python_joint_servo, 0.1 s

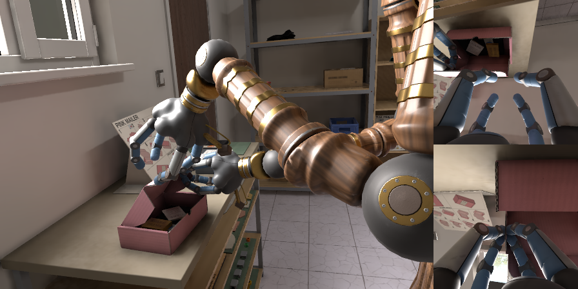R joints -8 -16 -19 100 -82 -34 37, 637 -85 119, 97 -11 -19, 22 69 69, 3, tips 0 -11 177, 11 1 177, 0 12 177, -10 0 177. L joints -102 -29 73 130 10 -84 -11, 615 131 225, 61 -13 -78, -44 77 -46, 57, tips 0 39 179, 38 0 179, 0 -38 179, -38 0 179. Torso joints 533. Base. Camera 266 786 454, 29 -92 -25, -96 -28 -8
right.servo_j([-0.144, -0.271, -0.324, 1.746, -1.432, -0.585, 0.640])
right.gripper.move(0.003)
right.move_thumb(0.000, -0.011, 0.177)
right.move_index(0.011, 0.001, 0.177)
right.move_middle(0.000, 0.012, 0.177)
right.move_ring(-0.010, 0.000, 0.177)
left.servo_j([-1.789, -0.498, 1.277, 2.262, 0.171, -1.472, -0.187])
left.gripper.move(0.057)
left.move_thumb(0.000, 0.039, 0.179)
left.move_index(0.038, 0.000, 0.179)
left.move_middle(0.000, -0.038, 0.179)
left.move_ring(-0.038, 0.000, 0.179)
torso.move(0.533)
base.move(0.000, 0.000, 0.000)

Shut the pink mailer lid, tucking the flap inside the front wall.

right.servo_j([-0.143, -0.269, -0.324, 1.742, -1.427, -0.587, 0.639])
right.gripper.move(0.000)
right.move_thumb(0.001, 0.012, 0.161)
right.move_index(-0.018, -0.007, 0.155)
right.move_middle(-0.009, -0.022, 0.150)
right.move_ring(0.024, 0.004, 0.150)
left.servo_j([-1.814, -0.475, 1.311, 2.253, 0.172, -1.495, -0.208])
left.move_ring(-0.039, 0.000, 0.179)
